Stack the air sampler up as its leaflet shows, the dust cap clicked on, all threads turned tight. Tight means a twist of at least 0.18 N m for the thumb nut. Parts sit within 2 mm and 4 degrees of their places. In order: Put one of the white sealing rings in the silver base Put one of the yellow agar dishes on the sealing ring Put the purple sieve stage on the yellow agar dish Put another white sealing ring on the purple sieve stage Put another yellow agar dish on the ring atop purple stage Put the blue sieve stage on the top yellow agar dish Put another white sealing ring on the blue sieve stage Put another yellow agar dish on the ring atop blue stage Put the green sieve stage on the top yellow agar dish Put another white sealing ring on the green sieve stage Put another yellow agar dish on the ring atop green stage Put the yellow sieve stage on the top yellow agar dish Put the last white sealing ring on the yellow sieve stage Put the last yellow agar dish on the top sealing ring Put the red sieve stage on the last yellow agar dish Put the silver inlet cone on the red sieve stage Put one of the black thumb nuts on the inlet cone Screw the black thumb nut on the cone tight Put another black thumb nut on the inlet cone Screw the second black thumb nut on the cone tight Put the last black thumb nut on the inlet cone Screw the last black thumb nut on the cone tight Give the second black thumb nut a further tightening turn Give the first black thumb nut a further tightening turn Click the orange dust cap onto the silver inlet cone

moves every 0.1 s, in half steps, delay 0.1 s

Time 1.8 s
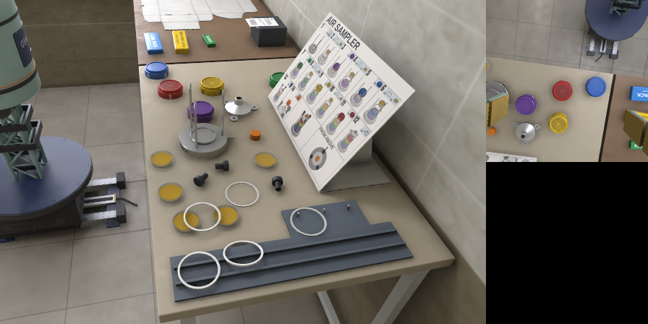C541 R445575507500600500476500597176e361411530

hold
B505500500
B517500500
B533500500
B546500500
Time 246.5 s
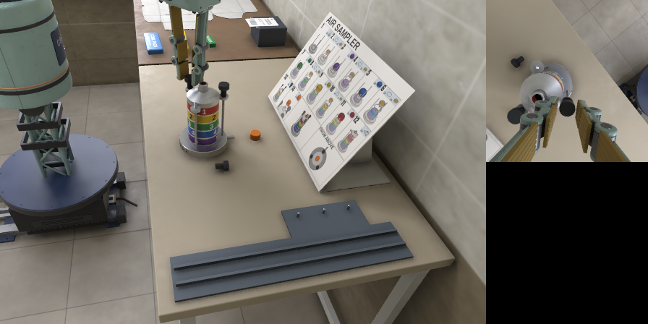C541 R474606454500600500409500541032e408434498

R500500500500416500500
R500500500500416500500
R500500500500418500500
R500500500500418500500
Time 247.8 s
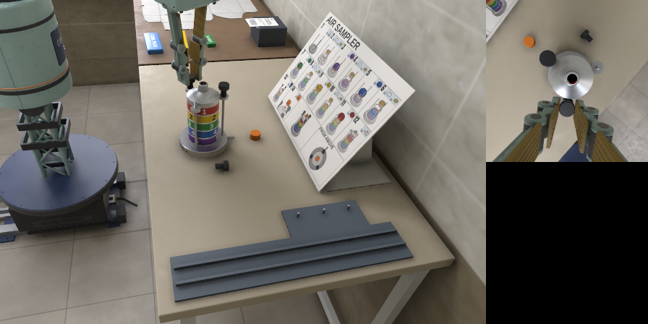C541 R474606454500600500430500428025e408434498

R500500500500546500500
R500500500500572500500
R500500500500584500500
R500500500500584500500
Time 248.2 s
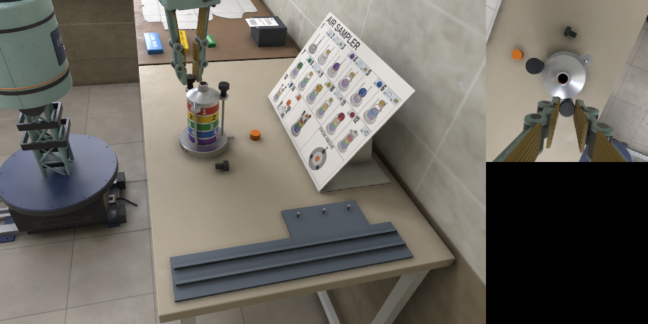C541 R474606454500600500406500465025e408434498

R500500500500584500500
R500500500500584500500
R500500500500584500500
R500500500500584500500
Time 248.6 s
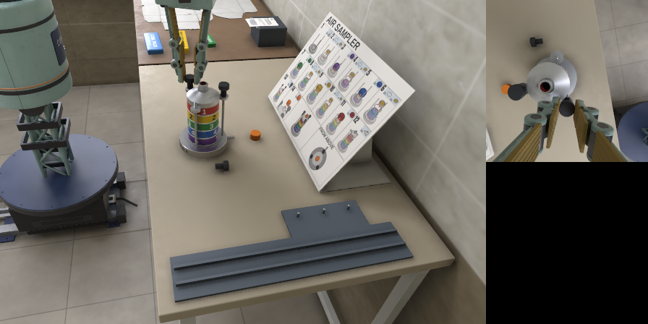C541 R474606454500600500401500517025e408434498

R500500500500584500500
R500500500500584500500
R500500500500582500500
R500500500500584500500
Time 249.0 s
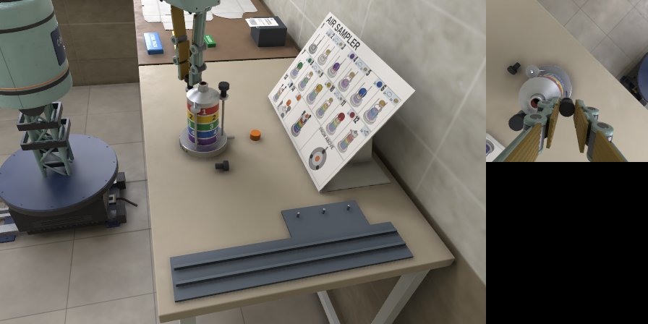C541 R474606454500600500429500570025e408434498

R500500500500584500500
R500500500500584500500
R500500500500584500500
R500500500500584500500
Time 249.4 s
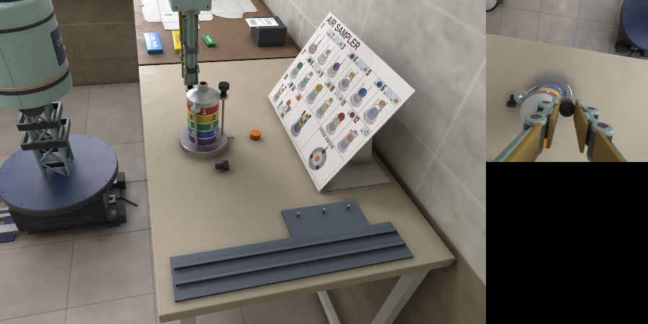C541 R474606454500600500481500598025e408434498

R500500500500584500500
R500500500500584500500
R500500500500584500500
R500500500500582500500
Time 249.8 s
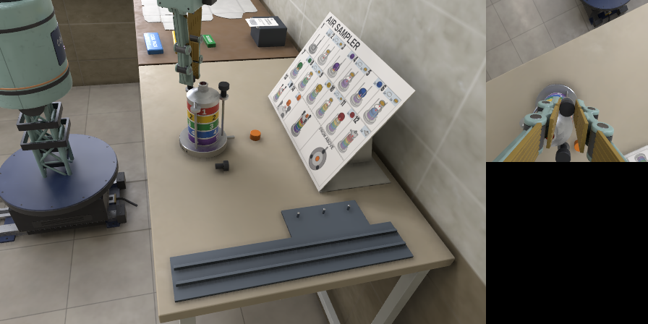C541 R474606454500600500547500588025e408434498

R500500500500582500500
R500500500500584500500
R500500500500584500500
R500500500500584500500
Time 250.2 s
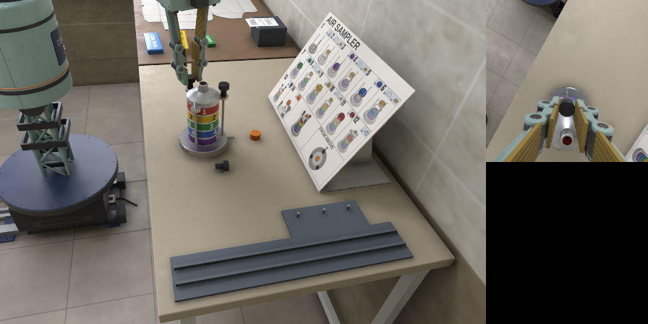C541 R474606454500600500585500553025e408434498

R500500500500584500500
R500500500500584500500
R500500500500584500500
R500500500500584500500
